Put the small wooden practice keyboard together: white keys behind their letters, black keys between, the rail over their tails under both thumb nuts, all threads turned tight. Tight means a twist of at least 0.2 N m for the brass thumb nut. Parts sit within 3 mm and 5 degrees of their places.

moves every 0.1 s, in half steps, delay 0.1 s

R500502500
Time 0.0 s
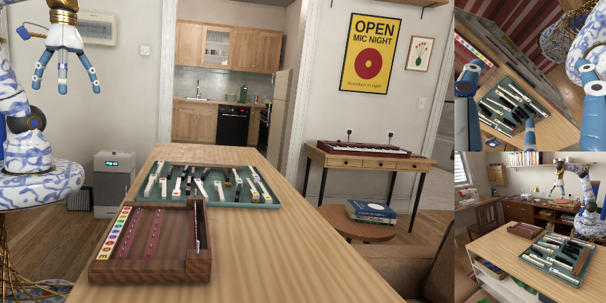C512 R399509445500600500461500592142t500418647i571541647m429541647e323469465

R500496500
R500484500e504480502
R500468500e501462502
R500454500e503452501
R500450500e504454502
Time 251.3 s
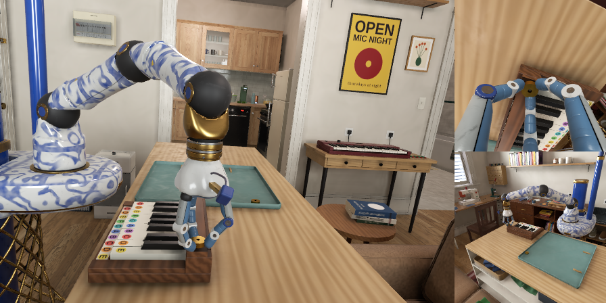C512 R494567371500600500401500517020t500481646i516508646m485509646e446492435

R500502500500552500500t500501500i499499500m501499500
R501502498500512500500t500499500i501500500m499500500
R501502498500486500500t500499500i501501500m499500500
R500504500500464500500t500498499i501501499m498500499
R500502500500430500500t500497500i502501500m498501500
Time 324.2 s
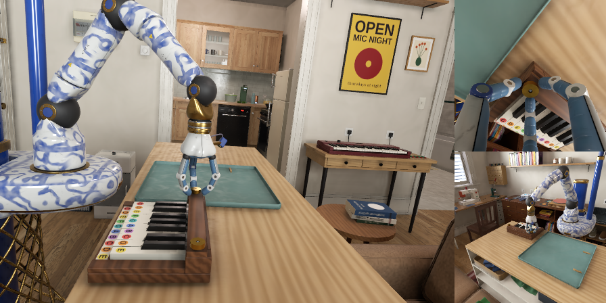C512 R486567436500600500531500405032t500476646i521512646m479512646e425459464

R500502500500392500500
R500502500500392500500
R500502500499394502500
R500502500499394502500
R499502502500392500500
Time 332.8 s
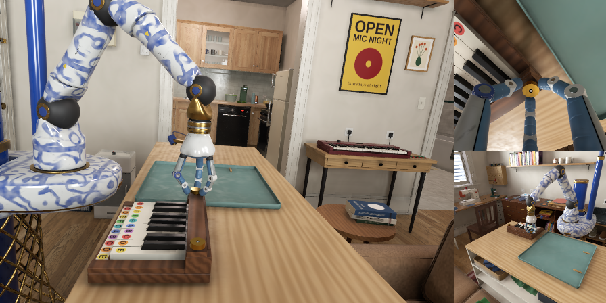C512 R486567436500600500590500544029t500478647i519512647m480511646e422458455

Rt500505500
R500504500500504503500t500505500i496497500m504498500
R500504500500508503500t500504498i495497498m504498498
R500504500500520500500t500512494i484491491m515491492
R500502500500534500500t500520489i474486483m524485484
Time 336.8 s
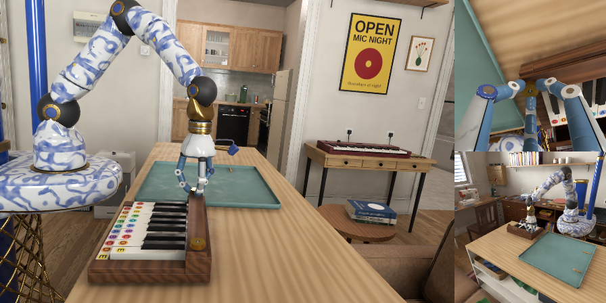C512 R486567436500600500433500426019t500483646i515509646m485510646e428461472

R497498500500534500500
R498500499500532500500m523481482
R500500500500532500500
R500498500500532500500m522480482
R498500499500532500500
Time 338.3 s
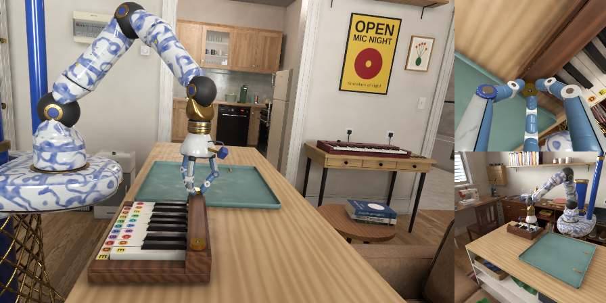C512 R486567436500600500404500473019t500482646i515509646m487510645e430462476

Rm519476482
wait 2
Rt500520489i475488484m520480483
Rt500510496i488494494m509491494
Rt500499500i500500501m500500501
Ri501501500m499500500
Rt500498500i501501500m498500500
Ri501501499m498500499
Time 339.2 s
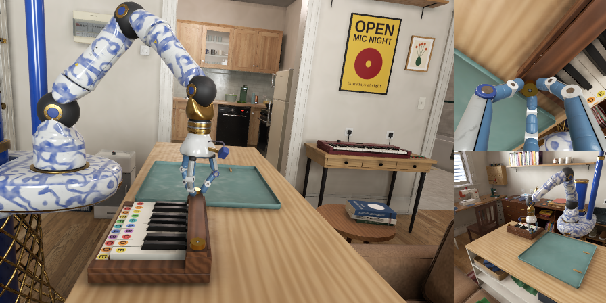C512 R486567436500600500404500471023t500480647i517510647m486512646e430462476

Rt500498499i501501499m498500499
hold
Rt500499500
hold
Ri501501501m498500501
hold
Ri501501501m497500501
Rt500499500i502501500
R498490499t500493500i506503500m493503500
R498474499t500487500i511506500m489506500
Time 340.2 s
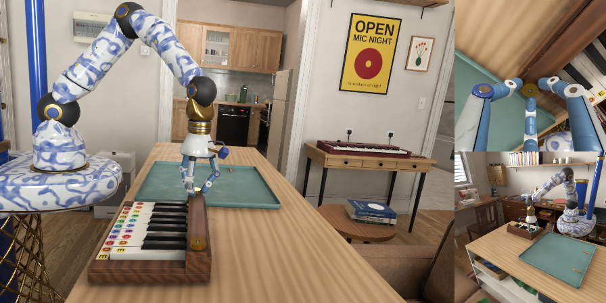C512 R486567436500600500404500471029t500478646i519511647m481512646e430462476

R500458500t500484500i514508500m485508500
R499446502t500487500i512507500
R489438504t500493500m492504500
R478434507
R463436513
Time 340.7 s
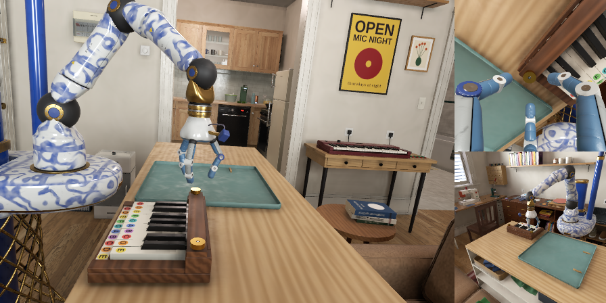C512 R485555437500600500404500471064t500459646i535520647m466520646e423458476

R447442518
R435446520
R428450522
R438462520
R456474515
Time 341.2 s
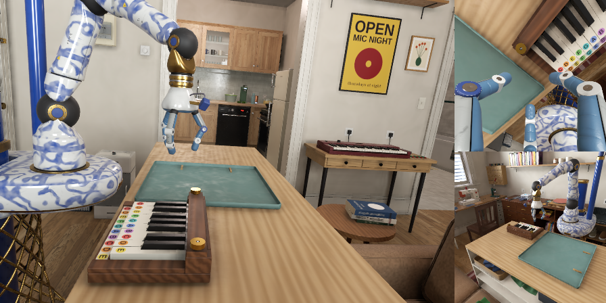C512 R471539441501600500404501471067t500459646i536521647m464521646e401448473

R477486509
hold
hold
hold
hold
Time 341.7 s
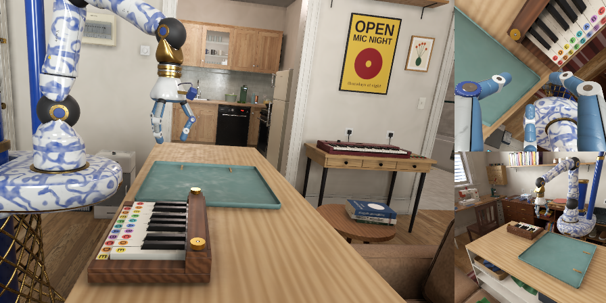C512 R465535443500600500404500471067t500459646i536521647m464521646e392446470

hold
hold
hold
hold
hold
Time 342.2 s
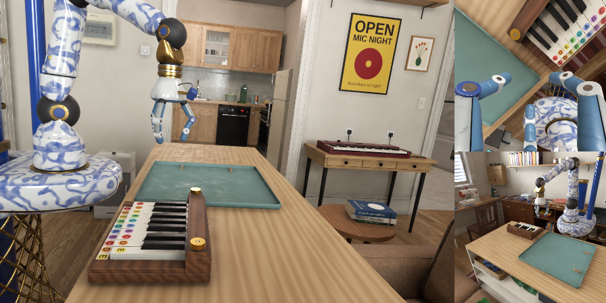C512 R465535443500600500404500471067t500459646i536521647m464521646e393446470

hold
hold
hold
hold
hold
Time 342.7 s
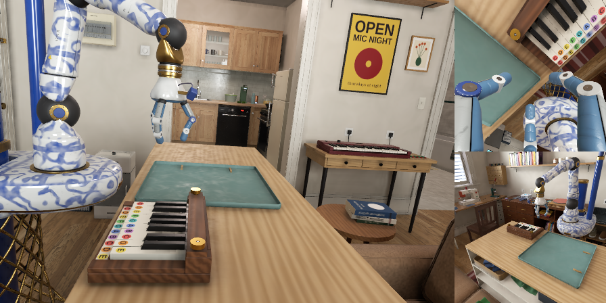C512 R465535443500600500404500471067t500459646i536521647m464521646e393446470

done
